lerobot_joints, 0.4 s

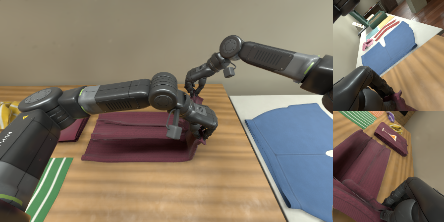R joints 100 36 -100 77 123 -59 -49, 547 -119 974, 0 -2 -100, 16 99 -2, 0, tips 16 38 126, 23 52 126, 3 51 126, -12 48 122, -28 49 109. L joints 81 18 -79 111 80 -58 2, 336 -119 973, 1 -11 -99, -1 99 -11, 0, tips 14 -37 125, 22 -52 126, 4 -52 126, -13 -47 122, -28 -48 110. Torso joints 283. Base. Head 0 46. Camera 98 -1 1371, 66 0 -75, 0 -100 0
{"right_j1.pos": 99.9, "right_j2.pos": 35.9, "right_j3.pos": -100.0, "right_j4.pos": 76.8, "right_j5.pos": 123.1, "right_j6.pos": -59.4, "right_j7.pos": -49.1, "right_grip.pos": 0, "right_thumb_x.pos": 16.0, "right_thumb_y.pos": 37.8, "right_thumb_z.pos": 125.7, "right_index_x.pos": 22.5, "right_index_y.pos": 51.9, "right_index_z.pos": 126.2, "right_middle_x.pos": 3.4, "right_middle_y.pos": 51.2, "right_middle_z.pos": 125.7, "right_ring_x.pos": -12.5, "right_ring_y.pos": 47.5, "right_ring_z.pos": 121.9, "right_little_x.pos": -28.0, "right_little_y.pos": 48.5, "right_little_z.pos": 109.5, "left_j1.pos": 81.3, "left_j2.pos": 17.8, "left_j3.pos": -78.9, "left_j4.pos": 111.3, "left_j5.pos": 80.4, "left_j6.pos": -57.6, "left_j7.pos": 2.3, "left_grip.pos": 0, "left_thumb_x.pos": 14.4, "left_thumb_y.pos": -36.9, "left_thumb_z.pos": 124.5, "left_index_x.pos": 22.0, "left_index_y.pos": -52.4, "left_index_z.pos": 126.3, "left_middle_x.pos": 4.1, "left_middle_y.pos": -51.8, "left_middle_z.pos": 125.8, "left_ring_x.pos": -12.9, "left_ring_y.pos": -47.5, "left_ring_z.pos": 122.0, "left_little_x.pos": -28.1, "left_little_y.pos": -48.5, "left_little_z.pos": 109.6, "t1.pos": 282.9, "forward.pos": 0.0, "left.pos": 0.0, "turn_left.pos": 0.0, "pan.pos": 0.0, "tilt.pos": 45.8}

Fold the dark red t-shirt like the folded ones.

{"right_j1.pos": 103.2, "right_j2.pos": 30.6, "right_j3.pos": -99.1, "right_j4.pos": 75.6, "right_j5.pos": 122.2, "right_j6.pos": -60.8, "right_j7.pos": -42.6, "right_grip.pos": 0, "right_thumb_x.pos": 17.5, "right_thumb_y.pos": 64.1, "right_thumb_z.pos": 115.0, "right_index_x.pos": 19.7, "right_index_y.pos": 36.8, "right_index_z.pos": 120.0, "right_middle_x.pos": 4.6, "right_middle_y.pos": 44.5, "right_middle_z.pos": 122.6, "right_ring_x.pos": -12.4, "right_ring_y.pos": 48.1, "right_ring_z.pos": 121.9, "right_little_x.pos": -27.8, "right_little_y.pos": 49.0, "right_little_z.pos": 109.4, "left_j1.pos": 82.8, "left_j2.pos": 25.1, "left_j3.pos": -74.4, "left_j4.pos": 116.1, "left_j5.pos": 86.6, "left_j6.pos": -59.4, "left_j7.pos": -0.3, "left_grip.pos": 0, "left_thumb_x.pos": 17.2, "left_thumb_y.pos": -59.5, "left_thumb_z.pos": 115.9, "left_index_x.pos": 19.9, "left_index_y.pos": -38.2, "left_index_z.pos": 120.4, "left_middle_x.pos": 4.6, "left_middle_y.pos": -44.9, "left_middle_z.pos": 122.2, "left_ring_x.pos": -12.8, "left_ring_y.pos": -47.0, "left_ring_z.pos": 121.8, "left_little_x.pos": -28.0, "left_little_y.pos": -48.4, "left_little_z.pos": 109.6, "t1.pos": 283.1, "forward.pos": 0.0, "left.pos": 0.0, "turn_left.pos": 0.0, "pan.pos": 0.0, "tilt.pos": 45.8}
